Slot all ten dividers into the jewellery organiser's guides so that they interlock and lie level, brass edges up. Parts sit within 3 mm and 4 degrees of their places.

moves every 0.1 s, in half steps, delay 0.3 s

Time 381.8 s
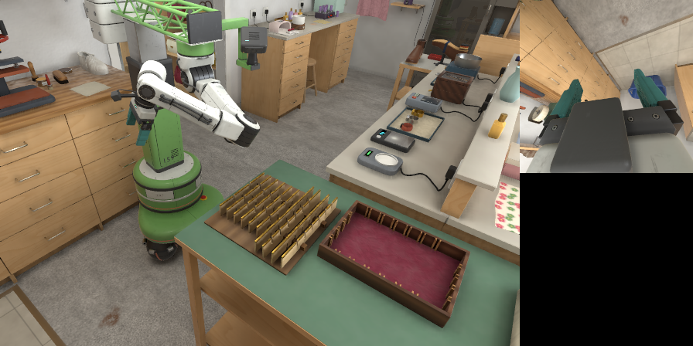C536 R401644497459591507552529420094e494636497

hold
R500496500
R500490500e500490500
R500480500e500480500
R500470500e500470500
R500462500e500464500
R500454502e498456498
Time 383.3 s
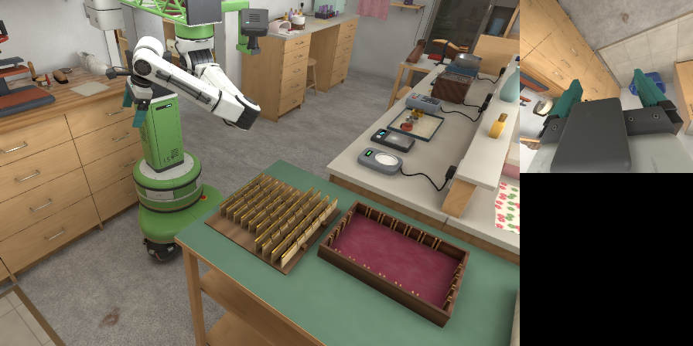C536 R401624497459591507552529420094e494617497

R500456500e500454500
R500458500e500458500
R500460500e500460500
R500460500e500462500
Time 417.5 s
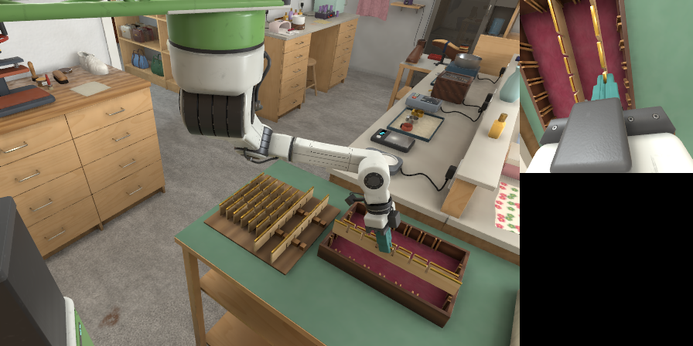C536 R598674402531592476439500420004e504617448

R499522498
R500518500
R498514501
R497512502
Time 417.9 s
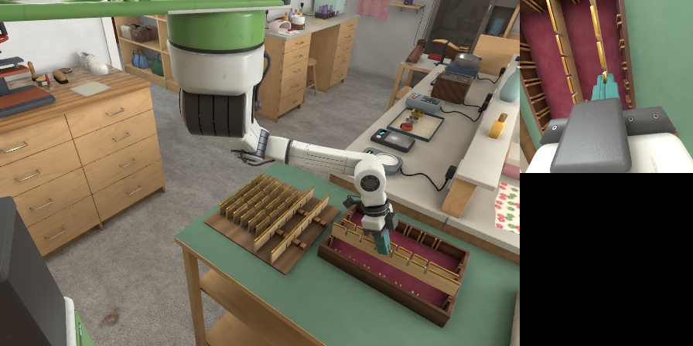C536 R598677402533591474439500420004e501619447

R497512502500500503500
R500516500501500504500
R500524500502500503500
R500530497502500503500
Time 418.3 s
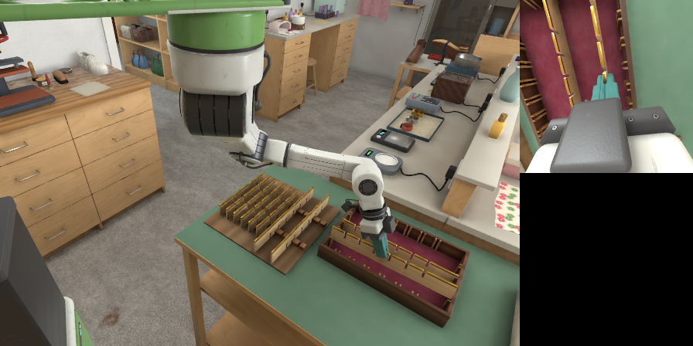C536 R597680402533591474439499421004e501620446

R500534497
R499536498
R499530498
R499522498500500500500
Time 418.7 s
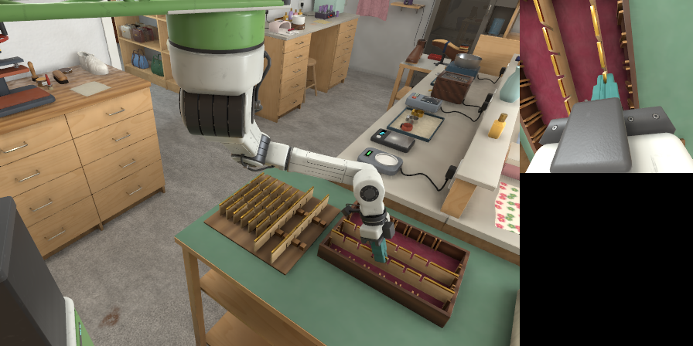C536 R598687402531592476439499420004e502621444

hold
R500504500
hold
hold
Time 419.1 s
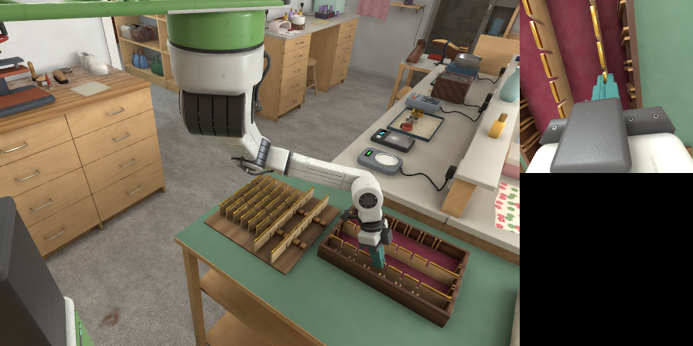C536 R598690402531592476439499420004e502623443

R499504498500500500514
hold
hold
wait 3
R500478500
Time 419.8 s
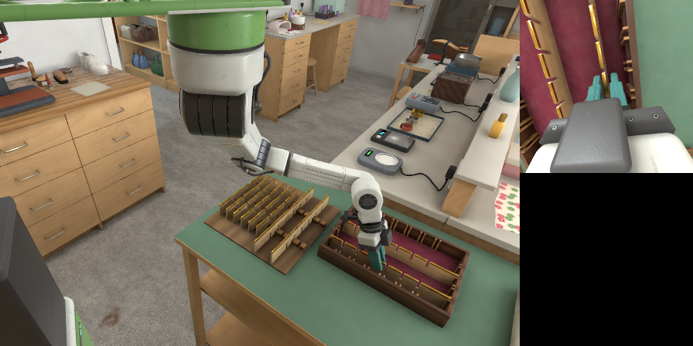C536 R597691402531592476439499420018e502623442

R500440500
R495426506501504502500
R482440513502510503500
R469462522504520505500
R456476534506528505500
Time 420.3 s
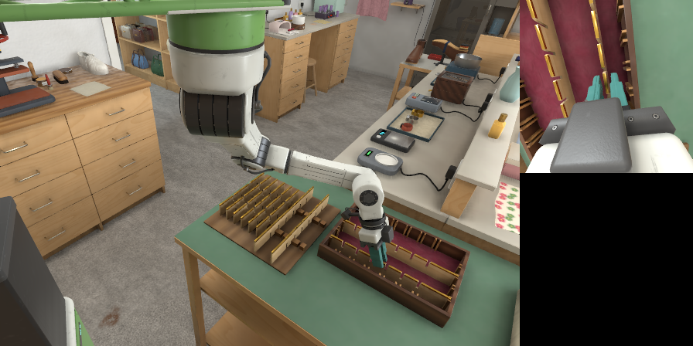C536 R597683402531592476439499421018e502620446

R446488541507534507500
R443496544509536509500
R444500543509536509500
R444502543509536506500
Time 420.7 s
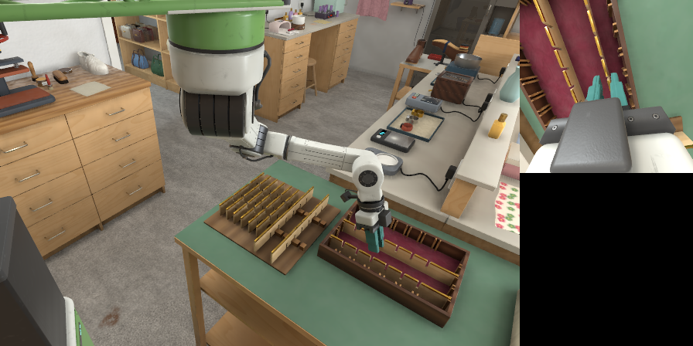C536 R588675409522594475425500434018e498613452

R444500545509536506500e474462526
R444500545509536506500
R447500546511536505500
R447500546511536505500
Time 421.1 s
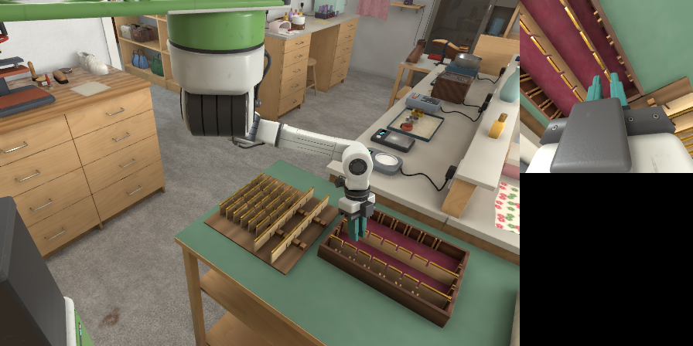C536 R578675417513596476412500453018e492606457

R447500546511534505500
R447500546511534502500
R446500544511536502500
R447500546511536502500
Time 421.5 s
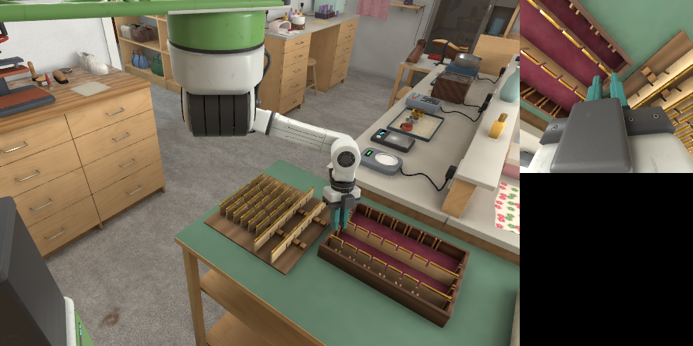C536 R567675427504598482403500478018e486599461

R447500546510536500500
R448500547512536499500
R450498546512536499500
R448498545512534499500
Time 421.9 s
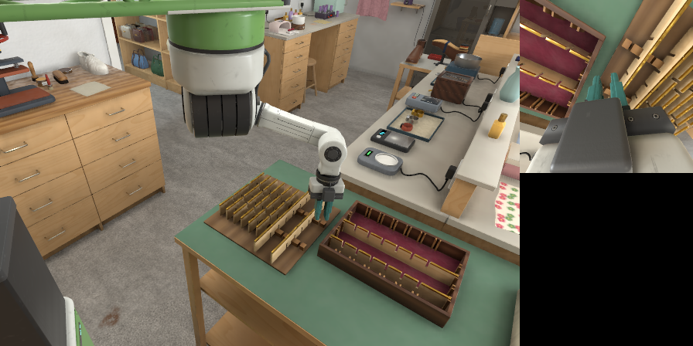C536 R555676436499599489400500504018e478592463

R450502546510534497500e458462503
R450508546510536497500
R449512546509536496500
R448518545509536496500
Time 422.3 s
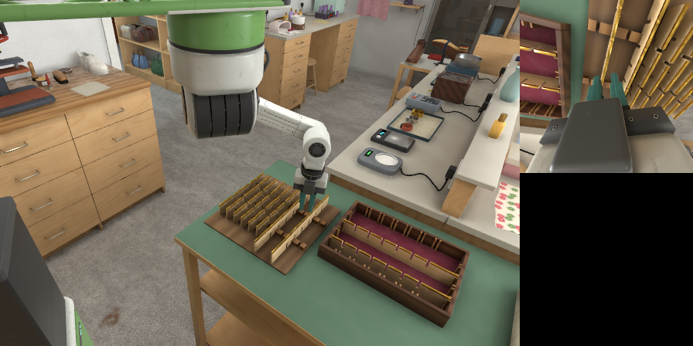C536 R544676446499600498404500529018e469585464

R455518540508530497500
R468514531505522496500
R481510518503514498500
R490504507
